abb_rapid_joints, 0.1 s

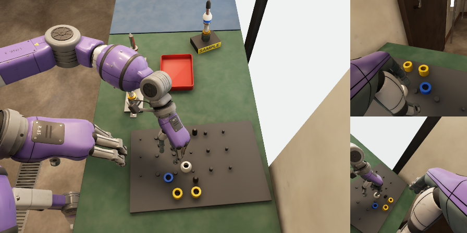R joints 135 30 -65 118 -97 110 -97, 418 -46 381, 0 0 -100, 100 0 0, 96, tips 15 -12 123, 21 106 124, 4 106 125, -13 107 122. L joints 102 34 -86 75 110 -52 -16, 565 47 82, -27 -21 -94, -62 79 0, 25, tips 15 -19 125, 16 -74 125, 6 -43 74, -10 -40 66. Torso joints 441. Base. Camera 558 -250 806, 6 51 -86, 98 -18 -4
T_ROB_R: MoveAbsJ [134.5,30.3,-65.5,118.2,-96.5,110.4,-96.5], vmax, fine, tool0;
T_ROB_R: g_MoveTo 96.0;
T_ROB_R: Set_thumb [14.9,-12.0,123.1];
T_ROB_R: Set_index [21.1,105.6,124.2];
T_ROB_R: Set_middle [4.0,106.3,125.3];
T_ROB_R: Set_ring [-12.5,106.7,121.6];
T_ROB_L: MoveAbsJ [101.8,34.3,-86.2,75.2,109.6,-51.8,-15.9], vmax, fine, tool0;
T_ROB_L: g_MoveTo 24.8;
T_ROB_L: Set_thumb [15.3,-19.1,124.6];
T_ROB_L: Set_index [15.6,-74.5,125.2];
T_ROB_L: Set_middle [6.1,-43.4,74.1];
T_ROB_L: Set_ring [-10.2,-40.1,66.1];
Set_torso [441.3];
Set_base [0.0,0.0,0.0];

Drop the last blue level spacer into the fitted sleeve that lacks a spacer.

T_ROB_L: MoveAbsJ [100.6,29.2,-85.6,70.6,109.5,-52.6,-18.4], vmax, fine, tool0;
T_ROB_L: g_MoveTo 25.1;
T_ROB_L: Set_thumb [15.7,-19.9,124.5];
T_ROB_L: Set_index [15.5,-74.4,125.2];
T_ROB_L: Set_ring [-10.2,-40.1,65.4];
